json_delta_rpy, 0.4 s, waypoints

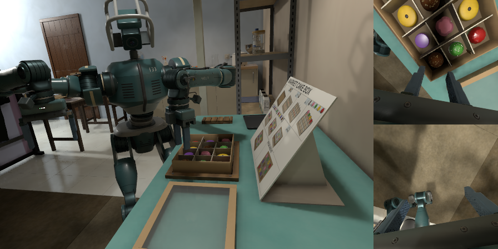R 397 -338 163, 0 0 -100, -1 -100 0, 110. L 503 43 102, 0 -1 -100, 98 18 0, 42. Base. Camera 1153 -169 373, -90 32 -29, 36 93 -9

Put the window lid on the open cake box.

{"right": {"position": {"x": 0.0, "y": -0.1, "z": 0.1}}, "left": {"position": {"x": 0.4, "y": -0.4, "z": 16.5}, "rotation": {"roll": 0.1, "pitch": 0.1, "yaw": -0.1}}, "base": {"forward": 0.1, "left": -0.2, "turn_left": 0.0}}
